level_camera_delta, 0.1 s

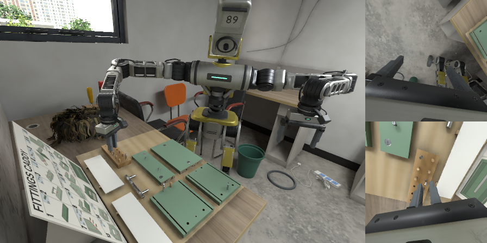R -279 456 665, 0 100 0, -31 0 -95, 17. L 455 342 594, 0 100 0, -97 0 24, 110. Base. Camera 533, 3 43 90, 100 -6 0

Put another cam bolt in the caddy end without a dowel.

R501506501 B500500500
